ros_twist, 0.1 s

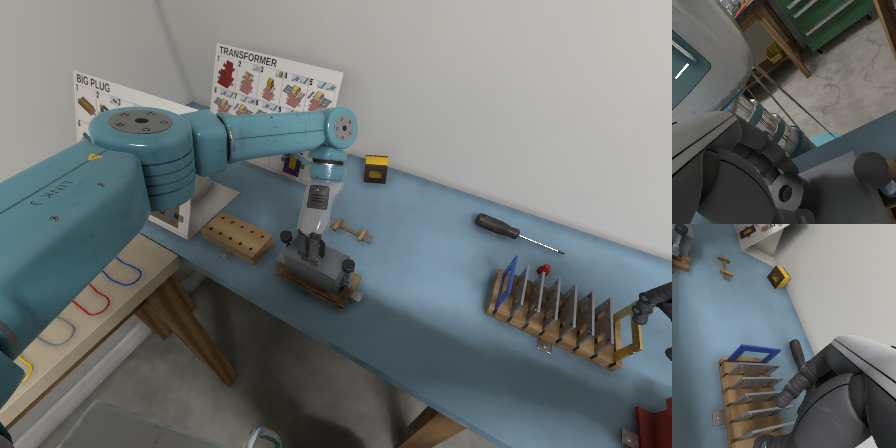R 380 -337 192, 1 0 -100, 87 50 1, 18, tips 15 24 124, 15 70 125, 7 43 74. L 464 155 105, 1 0 -100, 100 9 1, 30, tips 16 -25 124, 24 -70 125, 6 -70 125. Base. Head 15 48. Camera 121 21 577, 65 17 -74, 26 -97 0

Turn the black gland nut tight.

right_twist: {linear: {x: 0.000, y: 0.000, z: 0.000}, angular: {x: 0.00, y: 0.00, z: 0.00}}
right_gripper: {position: 0.018}
right_thumb: {thumb_x: 0.000, thumb_y: 0.000, thumb_z: 0.000}
right_index: {index_x: 0.000, index_y: 0.000, index_z: 0.000}
right_middle: {middle_x: 0.000, middle_y: 0.000, middle_z: 0.000}
left_twist: {linear: {x: 0.000, y: 0.000, z: 0.000}, angular: {x: -0.07, y: -0.03, z: 1.57}}
left_gripper: {position: 0.028}
left_thumb: {thumb_x: 0.010, thumb_y: 0.051, thumb_z: 0.010}
left_index: {index_x: 0.001, index_y: -0.030, index_z: 0.010}
left_middle: {middle_x: 0.000, middle_y: -0.030, middle_z: 0.010}
cmd_vel: {linear: {x: 0.000, y: 0.000}, angular: {z: 0.00}}
head: {pan: 0.00, tilt: 0.00}
